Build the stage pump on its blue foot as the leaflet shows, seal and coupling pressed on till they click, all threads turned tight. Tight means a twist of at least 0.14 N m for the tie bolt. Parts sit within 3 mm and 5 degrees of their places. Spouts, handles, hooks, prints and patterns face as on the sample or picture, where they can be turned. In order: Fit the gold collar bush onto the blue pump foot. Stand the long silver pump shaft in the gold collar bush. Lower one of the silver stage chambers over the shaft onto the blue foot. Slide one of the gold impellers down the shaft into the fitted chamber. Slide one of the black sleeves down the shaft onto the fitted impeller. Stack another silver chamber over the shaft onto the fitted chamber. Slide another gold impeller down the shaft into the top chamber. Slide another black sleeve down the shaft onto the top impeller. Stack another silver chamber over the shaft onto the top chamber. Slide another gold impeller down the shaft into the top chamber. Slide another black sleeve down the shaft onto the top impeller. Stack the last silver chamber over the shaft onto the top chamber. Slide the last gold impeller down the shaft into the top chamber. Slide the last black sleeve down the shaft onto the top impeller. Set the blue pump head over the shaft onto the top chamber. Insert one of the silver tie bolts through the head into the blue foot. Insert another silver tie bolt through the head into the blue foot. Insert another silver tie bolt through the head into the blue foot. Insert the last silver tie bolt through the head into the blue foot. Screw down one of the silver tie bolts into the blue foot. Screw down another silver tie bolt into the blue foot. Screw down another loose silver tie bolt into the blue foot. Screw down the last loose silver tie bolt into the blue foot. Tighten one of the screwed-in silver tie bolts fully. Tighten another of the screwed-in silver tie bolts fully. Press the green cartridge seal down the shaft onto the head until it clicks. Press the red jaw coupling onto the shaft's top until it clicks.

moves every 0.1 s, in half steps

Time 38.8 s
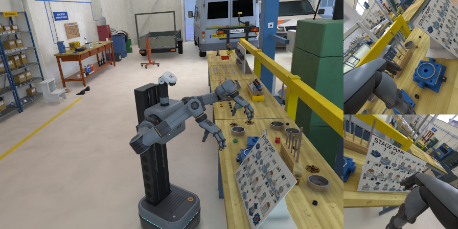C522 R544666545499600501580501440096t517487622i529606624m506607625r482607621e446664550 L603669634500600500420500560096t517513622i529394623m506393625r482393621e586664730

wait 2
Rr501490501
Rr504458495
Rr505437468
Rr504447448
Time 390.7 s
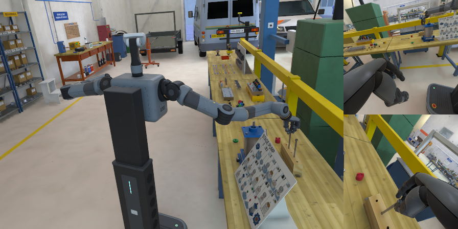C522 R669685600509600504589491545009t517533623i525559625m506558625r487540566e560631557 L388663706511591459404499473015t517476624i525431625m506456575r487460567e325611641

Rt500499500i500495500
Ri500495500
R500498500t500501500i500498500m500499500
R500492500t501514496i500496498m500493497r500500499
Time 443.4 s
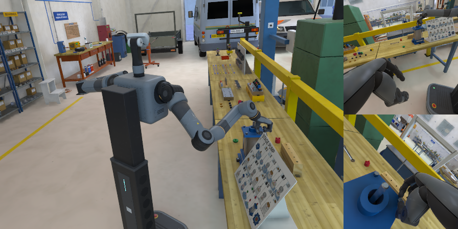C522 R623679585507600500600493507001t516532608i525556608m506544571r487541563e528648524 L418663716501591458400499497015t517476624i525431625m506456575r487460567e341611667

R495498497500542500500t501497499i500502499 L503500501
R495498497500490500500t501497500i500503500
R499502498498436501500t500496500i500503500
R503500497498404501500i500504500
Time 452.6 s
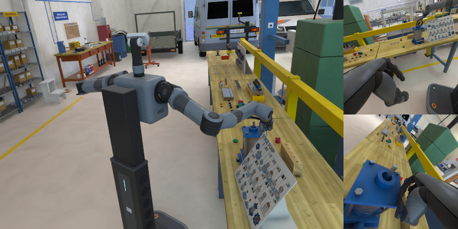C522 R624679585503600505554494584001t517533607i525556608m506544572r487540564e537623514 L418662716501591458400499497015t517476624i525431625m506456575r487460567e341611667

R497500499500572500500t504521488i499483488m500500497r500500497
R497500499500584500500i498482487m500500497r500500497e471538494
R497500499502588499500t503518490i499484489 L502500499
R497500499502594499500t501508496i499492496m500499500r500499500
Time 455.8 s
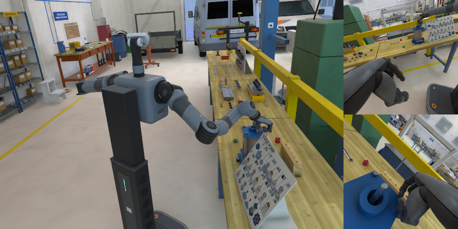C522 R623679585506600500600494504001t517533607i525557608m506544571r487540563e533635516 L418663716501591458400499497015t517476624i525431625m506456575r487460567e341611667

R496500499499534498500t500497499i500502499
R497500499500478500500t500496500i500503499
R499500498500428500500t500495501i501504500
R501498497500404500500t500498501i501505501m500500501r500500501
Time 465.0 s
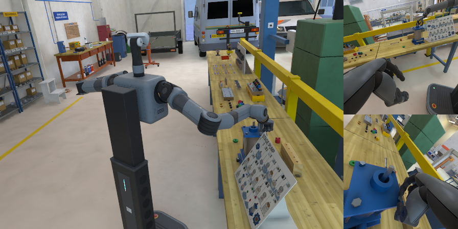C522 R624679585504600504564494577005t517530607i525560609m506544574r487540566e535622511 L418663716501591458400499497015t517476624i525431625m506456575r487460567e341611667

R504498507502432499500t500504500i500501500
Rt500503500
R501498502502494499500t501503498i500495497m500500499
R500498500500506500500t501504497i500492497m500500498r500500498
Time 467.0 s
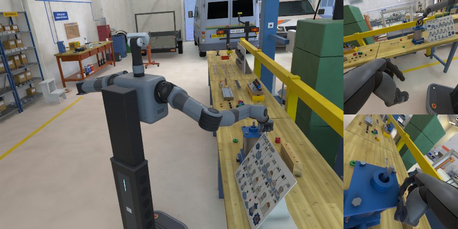C522 R624679585504600504563494577005t517530608i525559609m506544575r487540567e536617511 L418662716501591458400499497015t517476624i525431625m506456575r487460567e341611667

R504500507502436499500t500504500i500501500e531500524
R501498504502466499500t500503500
Rt500500499i500498499
R500498500500504500500t501509495i499488494m500500498r500500498
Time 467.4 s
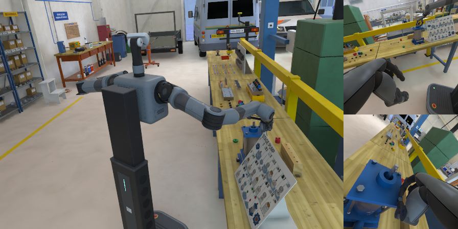C522 R624679585503600506545493589003t518532608i525559609m506544575r487540567e540617514 L418662715501591458400499497015t517476624i525431625m506456575r487460567e341611667

R500500500500516500500t502518490i498480488m500500497r500500497
R499502498498542501500t503516491i499484490e483494485
R499502498499566503500t503519490i499483489m500500497r500500497e474514483
R499502496500578500500i498482489m500500497r500500497e469542489
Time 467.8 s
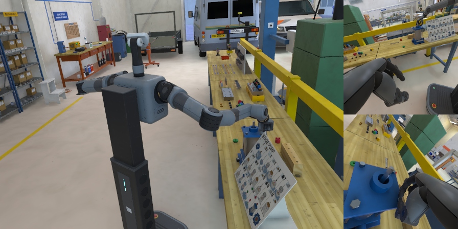C522 R624679585504600504573495568001t517533607i525557608m506544571r487540563e537617511 L418663716501591458400499497015t517476624i525431625m506456575r487460567e341611667

R497500497502582499500t503520489i498481488m500500497
R499502496502588499500t502513494i499488493m500500499r500500499
R499502496499594498500t501502499i500498499m500500501r500500501
R496502495499584498500t501500499i500500499m500500502r500500502
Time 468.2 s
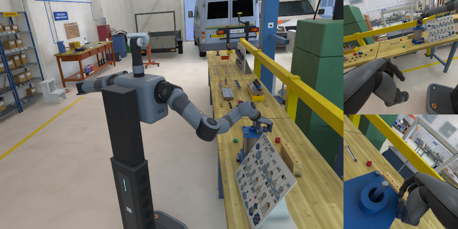C522 R623679585507600500599493510001t516533608i525557609m506544570r487540562e534630514 L418663716501591458400499497015t517476624i525431625m506456575r487460567e341611667

R497502497500548500500t501499499i500501499 L502500499
R497500497t501498500i500501499
R497494499t501497500i500502499
R496486499t501494501i501507500m500500501
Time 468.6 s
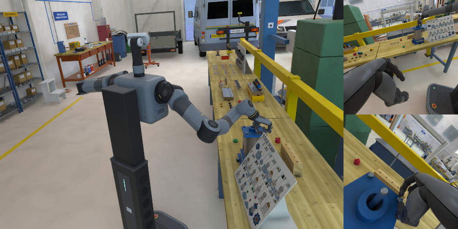C522 R623678584506600499600494497004t517531607i525559608m506544571r487540563e534634517 L418663715501591458400499497015t517476624i525431625m506456575r487460567e341611667

R497478503t501496500i501508500m500500502r500500502 L498500501
R499470504t500498500i500505500m500500503
R501460502i500502500r500500503 L498500501
R502454499e507482496
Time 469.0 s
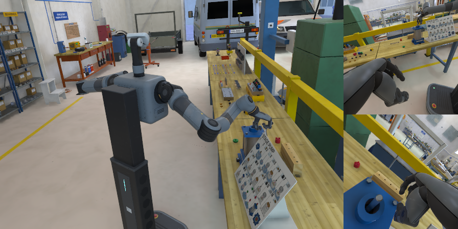C522 R623671584506600499600494497010t517528607i526565608m506544574r487540566e535633517 L418663716501591458400499497015t517476624i525431625m506456575r487460567e341611667

R500456500m500500501e506480494
R499464498
R500480500
hold
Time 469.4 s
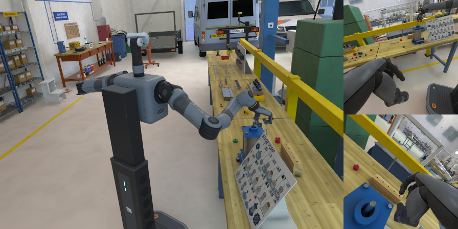C522 R623665584506600499600494497010t517528607i526565608m506544575r487540567e536630516 L418663716501591458400499497015t517476624i525431625m506456575r487460567e341611667

hold
hold
hold
R499500498
L500500500t500502501i500497501
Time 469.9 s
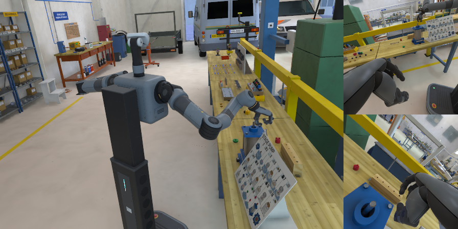C522 R623665584506600499600494497010t517528607i526565608m506544575r487540567e536630516 L418663716501591458400499497015t517476624i525431625m506456575r487460567e341611667

Lt500512502i501486502
Lt500525501i503473501
Lt500532498i503469498
Lt500527496i502477496
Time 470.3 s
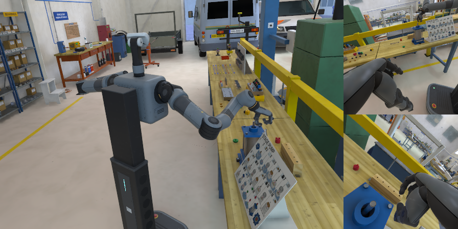C522 R623665584506600499600494497010t517528607i526565608m506544575r487540567e536630516 L418663716501591458400499497057t516503624i528402626m506456575r487460567e341611667

hold
hold
hold
hold
R500492500500496500500
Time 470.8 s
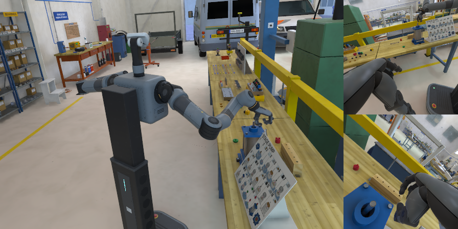C522 R623665584506600499600494497010t517528607i526565608m506544575r487540567e536630516 L418663716501591458400499497070t516513622i529397624m506456575r487460567e341611667

R500484500503492501500
R500470500505484503500
R497460499506476506500
R487456500507470508500
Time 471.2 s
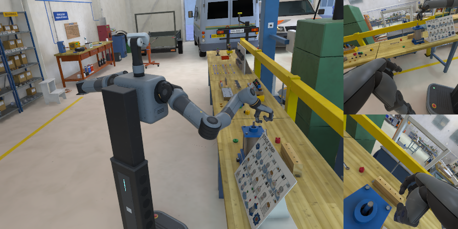C522 R623659584504600503600496508010t517528607i526565608m506544575r487540567e535628515 L418663716501591458400499497070t516513622i529396624m506456575r487460567e341611667

R478462503507466508500
R462474506509464510500
R448486508509464510500
R440496510509464510500
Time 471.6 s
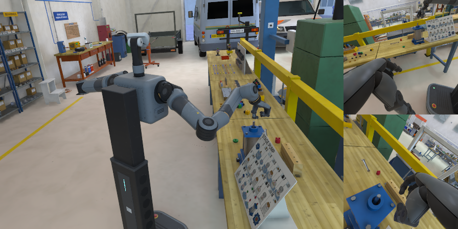C522 R615653586495599509594501534010t517528607i526565608m506544575r487540567e531629512 L418663716501591458400499497070t516513622i529396624m506456575r487460567e341611667

R438500511509464510500
R438500511509464510500
R437500512507464510500
R437502512507464510500
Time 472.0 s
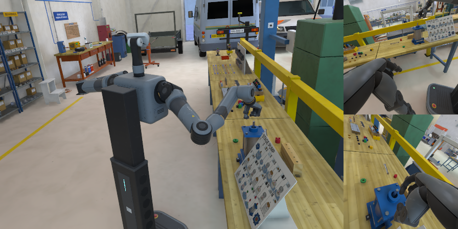C522 R601653588486598513581504558010t517528607i526565608m506544575r487540567e525632509 L418663716501591458400499497070t516513622i529396624m506456575r487460567e341611667

R438504511510464512500
R438508511510464512500
R441512512507464510500
R441518512507464510500e487506498
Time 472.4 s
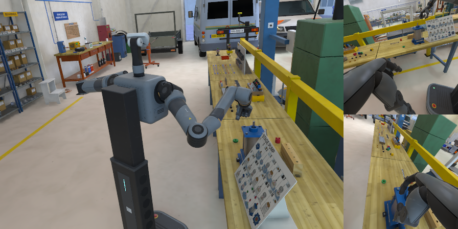C522 R587655591475596514562505578010t517528607i526565608m506544575r487540567e520635509 L418663716501591458400499497070t516513622i529396624m506456575r487460567e341611667

R443524512509464510500e487508498
R442526510509464510500
R443526512507464510500
R449524510507468510500
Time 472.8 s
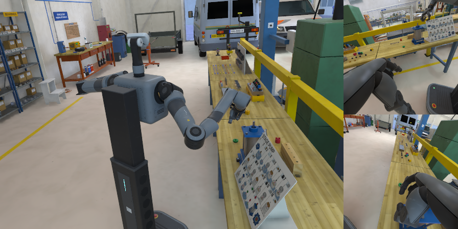C522 R574660593465593512539503592010t517528607i526565608m506544575r487540567e518637509 L418663716501591458400499497070t516513622i529396624m506456575r487460567e341611667

R457520509507472508500
R469516508506480506500
R482510503503488503500
R492504500
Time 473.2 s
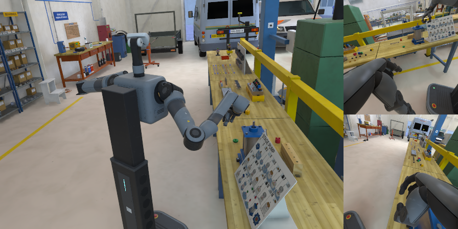C522 R567663595459591510524500597010t517528607i526565608m506544575r487540567e517638509 L418663716501591458400499497070t516513622i529396624m506456575r487460567e341611667

hold
hold
hold
L502500499
B500500495
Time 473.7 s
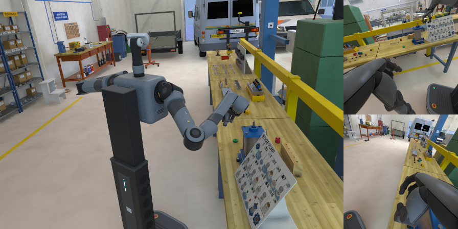C522 R566663595459591510524500597010t517528607i526565608m506544575r487540567e517638509 L418663716501591458400499497070t516513622i529396624m506456575r487460567e341611667

B500500485
B500500471
R501500497 L503500501 B500500458
R501500496 B500500448
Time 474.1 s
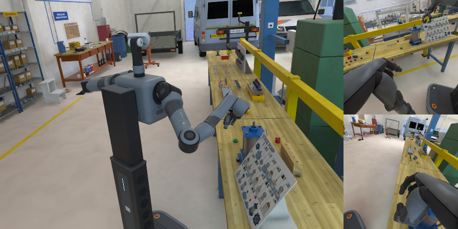C522 R566663583460591513532500595010t517528607i526565608m506544575r487540567e511638504 L430663717497591458400500506070t516513622i529396624m506456575r487460567e347611674

B500500440
L502498499 B500500433
R499500498 B500500427
B500500423
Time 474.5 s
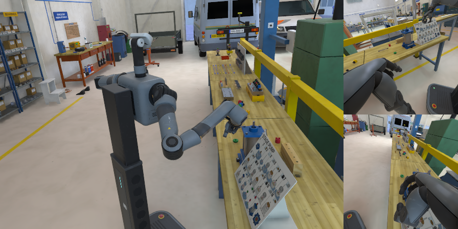C522 R562663558464591521551500586010t517528607i526565608m506544575r487540567e492638492 L456663717488591459404499526070t516513622i529396624m506456575r487460567e365611691

L502500499 B500500421
B500500421
B500500423
R500500500 B500500427
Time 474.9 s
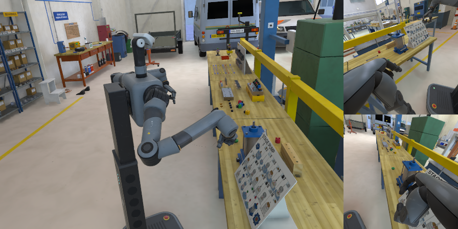C522 R551663530470591529569500572010t517528607i526565608m506544575r487540567e468638483 L485663710479591463412499548070t516513622i529396624m506456575r487460567e391611706

B500500433
L497500500 B500500440
B500500450
B500500461
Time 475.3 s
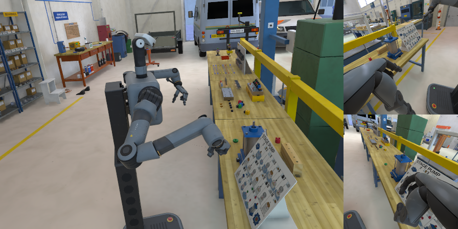C522 R539663512475591534581500559010t517528607i526565608m506544575r487540567e448638480 L504662700473591467422499562070t516513622i529396624m506456575r487460567e412611713

R501500503 L499500502 B500500473
B500500484
R502500504 L498500503
hold
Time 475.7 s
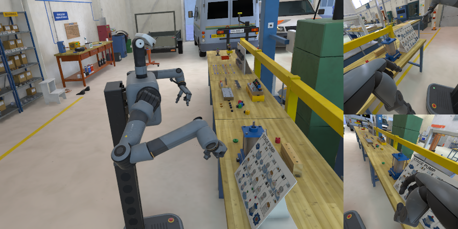C522 R536663509477591535583500556010t517528607i526565608m506544575r487540567e442639479 L509662698472591468424499565070t516513622i529396624m506456575r487460567e419611714

hold
hold
hold
hold
L509500496500496500500t500488502i499504501
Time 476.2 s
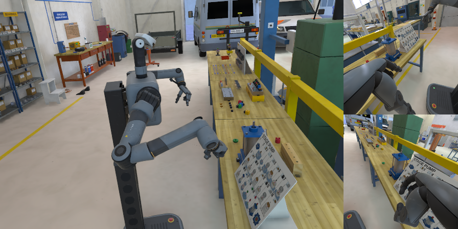C522 R537663509476591535583500556010t517528607i526565608m506544575r487540567e442638479 L508662698472591468424499565070t516513622i529396624m506456575r487460567e419611714

L520500489503492499500t500483501i499510501
L541500478505484499500t500482496i499511500
L560502468507476500500t500487491i499509499
L576502461509468501500t501487486i500507494e535466516
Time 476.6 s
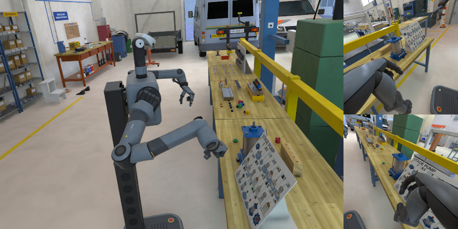C522 R536663509477591535583500556010t517528607i526565608m506544575r487540567e442638479 L517663694476592468417498556044t517493619i528409625m506456575r487460567e422610716

L585502457512464500500t500489488i499511487e543450518
L590502453513462498500t500489493i499511485e555432516
L587502454511464497500t500490497i499510489
L569502461508472498500t500489499i499510495
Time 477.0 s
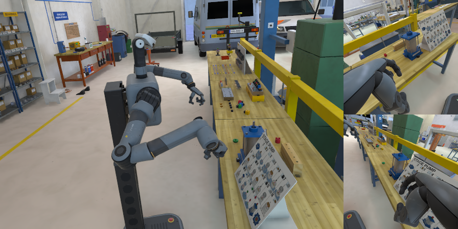C522 R536663509477591535583500556010t517528607i526565608m506544575r487540567e442639479 L535664684483594471406493532024t517480608i527423610m506456575r487460567e435595719

L548500473506480497500t500496500i499510499e556426495
L539500481504482498500i499505500
L537500484504482498500t500502500i499505500
L543502478505482499500i499504500
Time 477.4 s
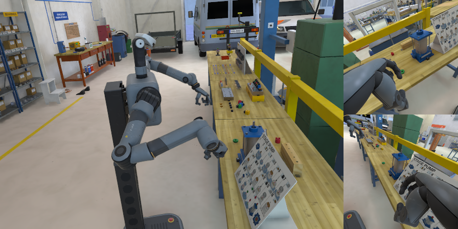C522 R537663509476591535583500556010t517528607i526565608m506544575r487540567e442639479 L545663679488595472402493519015t517476608i526431609m506456575r487460567e444589720

L562504469507474500500t501499500
L582504455510466499500t501496500
L591504444513464498500t501498499i500503499r500500499
L587502437513464498500t500501500i500501500
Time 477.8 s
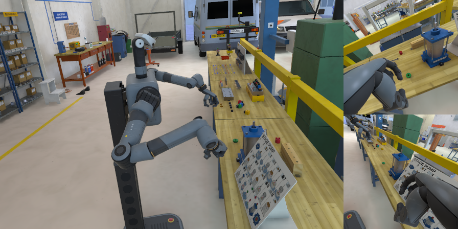C522 R536663509477591535583500556010t517528607i526565608m506544575r487540567e442639479 L561664671494597477400493496011t518473608i526435609m506456575r487460567e457613720

L583502433513462498500t500500499i500501499
L577504431513462498500t500495499i500505498m500500498r500500498
L575504430513462498500t500497500i500499500m500500501r500500501
L575506430513462498500t499500501m500500501r500500501
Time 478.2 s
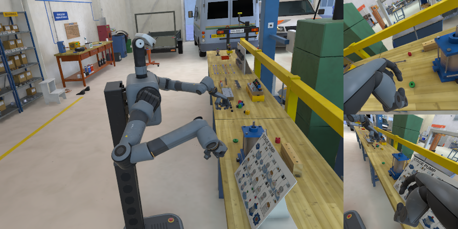C522 R536663509477591535583500556010t517528607i526565608m506544575r487540567e442638479 L576665658499599483404494472008t518472607i525439608m506456574r487460566e481629709

L578506430513462498500t499501501m500500501
L574506428512464500500
L565506424512464500500
L553508420513462498500e585494397
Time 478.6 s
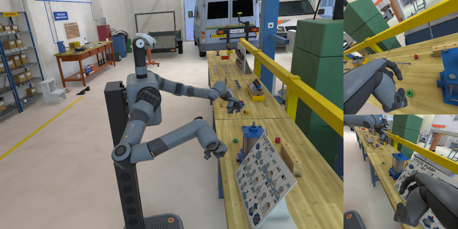C522 R537663509476591535583500556010t517528607i526565608m506544575r487540567e442638479 L594666640503600493417499444010t517472608i526436609m506456575r487460567e503633689

L539508414513462498500
L522508411510464499500
L509508413509468501500
L502508425507474500500
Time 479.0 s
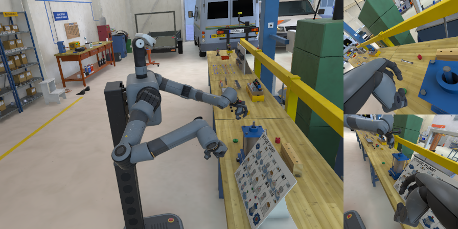C522 R537663509476591535583500556010t517528607i526565608m506544575r487540567e442639479 L600668622504600502435505424010t517472608i526436609m506456575r487460567e517632665

L500506449505482499500
L500504472503488499500
L501500491
hold
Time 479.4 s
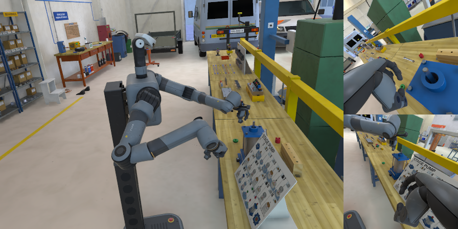C522 R537663509476591535583500556010t517528607i526565608m506544575r487540567e442639479 L600669614504600505443507418010t517472608i526436609m506456575r487460567e519631655

L499500502
hold
hold
hold
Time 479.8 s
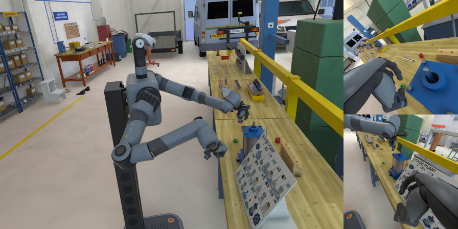C522 R537663509476591535583500556010t517528607i526565608m506544575r487540567e442639479 L600669614504600505443507418010t517472608i526436609m506456575r487460567e519631655

L501500498
hold
hold
hold
L505512496503500499500
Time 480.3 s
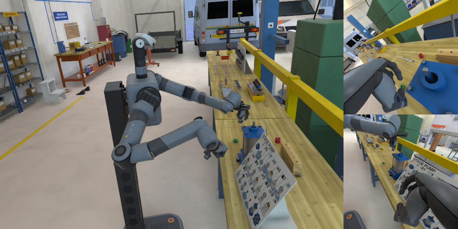C522 R537663509476591535583500556010t517528607i526565608m506544575r487540567e442639479 L600669614504600505443507418010t517472608i526436609m506456575r487460567e519631655

L508522493
L507522495
L504518498
L500514500
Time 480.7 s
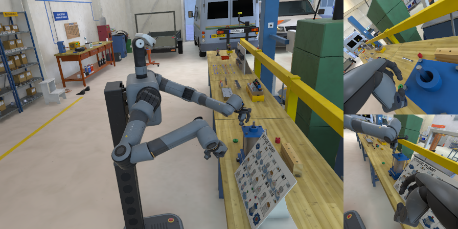C522 R537663509476591535583500556010t517528607i526565608m506544575r487540567e442639479 L602673613505600506442508419010t517472608i526436609m506456575r487460567e519632652

L499512502
L499510502
L500510500
L500512500
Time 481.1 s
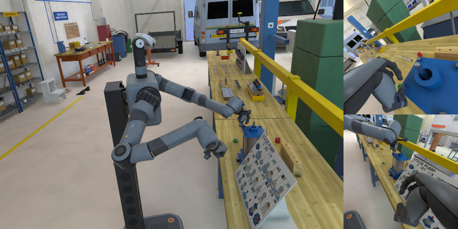C522 R536663509476591535583500556010t517528607i526565608m506544575r487540567e442639479 L601675613505600506443508419010t517472608i526436609m506456575r487460567e518633652

L500512500t501497500i500503500
L499508502t500495500i499505500
L501504503
L501500503500504500500i500505500e502494508
